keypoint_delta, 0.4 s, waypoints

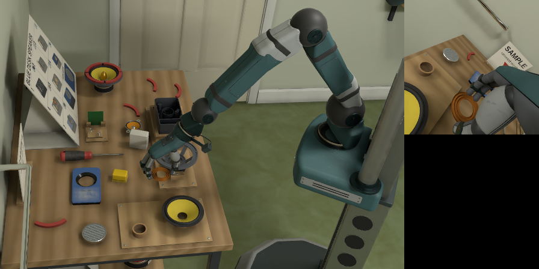R 0 1165 1213, 0 100 0, -97 0 -24, 50, tips 15 15 124, 24 80 125, 6 79 125. Base. Camera 1278, 7 64 77, 99 -10 0

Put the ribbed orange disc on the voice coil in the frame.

R536502616488500487513500516t500513498i499493499m500493498 B500500500
